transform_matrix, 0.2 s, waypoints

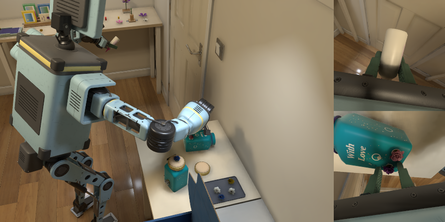R 409 -474 95, 2 34 -94, -100 8 1, 34. L 567 339 189, 79 -15 -59, -19 -98 -1, 35. Base. Camera -420 -1134 1139, 54 53 -65, 71 -70 1
right matrix: -0.082 -0.996 0.023 0.409 -0.937 0.085 0.339 -0.474 -0.340 0.006 -0.940 0.095; gripper: 0.034
left matrix: 0.582 -0.192 0.790 0.567 -0.123 -0.981 -0.148 0.339 0.804 -0.011 -0.595 0.189; gripper: 0.035
base: 0.000 0.000 0.000

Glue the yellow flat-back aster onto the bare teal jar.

right matrix: -0.084 -0.996 0.018 0.409 -0.941 0.085 0.327 -0.479 -0.327 0.010 -0.945 0.115
left matrix: 0.582 -0.192 0.790 0.567 -0.123 -0.981 -0.148 0.339 0.804 -0.011 -0.595 0.190; gripper: 0.033
